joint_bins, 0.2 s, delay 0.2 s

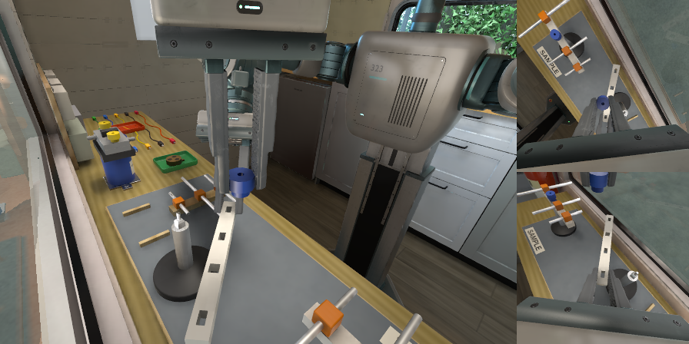R joints 101 34 -102 112 -109 50 43, 665 -24 166, 44 44 -78, 70 -71 -1, 24. L joints 107 13 -88 59 -79 103 112, 725 80 298, -1 0 -100, 90 -44 -1, 28. Torso joints 751. Base. Camera 872 259 436, -61 -62 -49, -73 68 5

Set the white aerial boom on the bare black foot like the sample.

121 136 140 105 172 139 51 1 128 128 127 128 129 128 144 0 128 128 128 128
